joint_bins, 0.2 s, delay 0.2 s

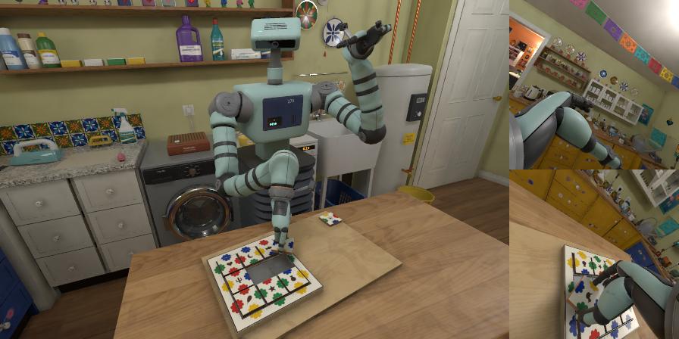R joints 33 16 -10 101 41 -133 100, 524 -247 69, -3 3 -100, 77 -64 -4, 31, tips 12 9 104, 13 68 105, 5 37 53. L joints 68 12 -5 126 55 -100 124, 452 3 548, 32 -94 -10, -91 -28 -30, 81, tips 13 10 103, 18 -89 104, 3 -89 105. Torso joints 296. Camera 941 -482 487, -85 34 -40, 39 92 -5

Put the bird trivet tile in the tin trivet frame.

141 114 143 104 112 112 166 52 129 128 128 128 128 128 128 128 128 129 128 128 128 128 128 128 255 128 128 128 128 128 128 128 128 128 128
